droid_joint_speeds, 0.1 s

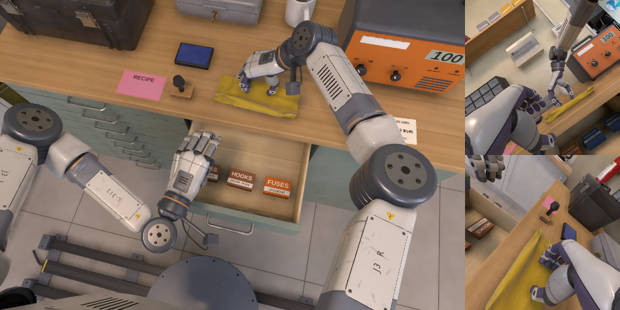R joints 79 19 -88 50 116 -65 -67, 661 -63 182, 0 -1 -100, 3 100 -1, 43, tips 15 18 124, 21 76 125, 4 76 125, -13 76 122, -28 80 109. L joints 67 22 -120 127 -36 -105 106, 452 4 218, 77 -14 -62, -61 10 -78, 52, tips 15 -13 124, 21 -80 125, 4 -80 125, -13 -81 122, -27 -82 110. Torso joints 663. Base. Camera 225 -125 890, 32 11 -94, 23 -97 -4

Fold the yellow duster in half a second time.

[-0.04, -0.03, 0.01, -0.05, -0.01, 0.01, -0.03, 0.58, 0.000, 0.011, 0.000, 0.000, -0.015, 0.000, 0.000, 0.000, 0.000, 0.000, 0.000, 0.000, 0.000, 0.000, 0.000, 0.00, 0.01, 0.00, -0.01, 0.00, 0.01, 0.01, 0.45, 0.000, 0.000, 0.000, 0.000, 0.000, 0.000, 0.000, 0.000, 0.000, 0.000, 0.000, 0.000, 0.000, 0.000, 0.000, 0.000, 0.000, 0.000, 0.00]
